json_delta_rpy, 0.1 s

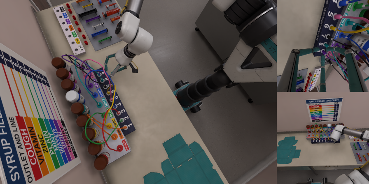R 588 -331 107, 54 -15 -83, 80 -22 56, 29, tips 0 -21 200, 18 10 199, -18 10 200. Base. Camera 624 -16 784, -18 -20 -96, -88 48 7

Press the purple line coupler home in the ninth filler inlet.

{"arm": {"position": {"x": 4.4, "y": -10.4, "z": -2.4}, "rotation": {"roll": 0.1, "pitch": -0.2, "yaw": 3.1}, "grip": 0.17}}
